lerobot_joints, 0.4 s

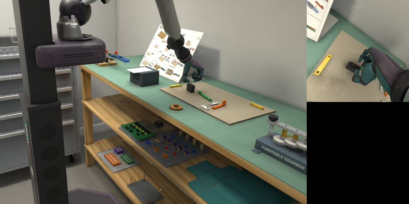R joints 16 55 5 103 1 -14 -8, 585 -89 902, 0 0 -100, 99 -14 0, 15, tips 17 25 106, 17 68 108, 7 43 74, -10 40 66, -22 39 60. Torso joints 817. Base. Camera -302 -1082 1301, 52 78 -36, 84 -55 4
{"j1.pos": 16.4, "j2.pos": 54.9, "j3.pos": 5.2, "j4.pos": 102.9, "j5.pos": 1.1, "j6.pos": -14.5, "j7.pos": -7.8, "grip.pos": 16, "thumb_x.pos": 16.9, "thumb_y.pos": 25.4, "thumb_z.pos": 106.4, "index_x.pos": 17.2, "index_y.pos": 67.9, "index_z.pos": 108.2, "middle_x.pos": 6.7, "middle_y.pos": 43.3, "middle_z.pos": 74.1, "ring_x.pos": -9.7, "ring_y.pos": 40.1, "ring_z.pos": 65.8, "little_x.pos": -21.5, "little_y.pos": 39.3, "little_z.pos": 59.6, "t1.pos": 816.6, "forward.pos": 0.0, "left.pos": 0.0, "turn_left.pos": 0.0}

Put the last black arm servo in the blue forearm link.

{"j1.pos": 16.4, "j2.pos": 57.8, "j3.pos": 5.2, "j4.pos": 101.9, "j5.pos": 0.9, "j6.pos": -16.4, "j7.pos": -7.9, "grip.pos": 16, "thumb_x.pos": 16.9, "thumb_y.pos": 25.4, "thumb_z.pos": 106.4, "index_x.pos": 17.2, "index_y.pos": 67.8, "index_z.pos": 108.2, "middle_x.pos": 6.7, "middle_y.pos": 43.6, "middle_z.pos": 73.5, "ring_x.pos": -9.7, "ring_y.pos": 40.5, "ring_z.pos": 65.6, "little_x.pos": -21.4, "little_y.pos": 39.3, "little_z.pos": 59.7, "t1.pos": 816.7, "forward.pos": 0.0, "left.pos": 0.1, "turn_left.pos": 0.0}
